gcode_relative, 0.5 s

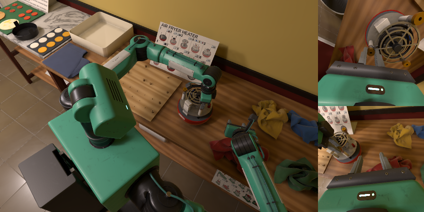R 567 -216 1101, 69 42 -59, 52 -85 0, 52. L 573 -22 1046, 0 1 -100, 80 60 1, 22. Base. Camera -10 -323 1887, 40 43 -81, 74 -67 1

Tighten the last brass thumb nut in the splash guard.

T2 G91 G1 X0.2 Y0.4 Z-0.1 A-0.4 B0.1 C-2.5 S32.2
